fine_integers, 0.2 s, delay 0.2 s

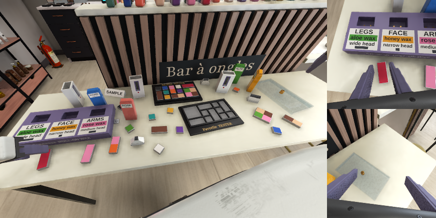R 283 -741 181, 26 -56 -79, -91 -42 0, 128. L 431 294 55, 48 0 -88, 0 -100 0, 41. Base. Camera 144 -28 430, 62 -24 -74, -35 -94 0
28263,-74126,18059,22613,-14364,7761,12800,43114,29388,5545,30448,39,7705,4093,0,0,0

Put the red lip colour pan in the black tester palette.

28264,-74126,18061,22613,-14363,7761,12800,43019,29473,3581,30443,27,7699,4093,-19,0,0
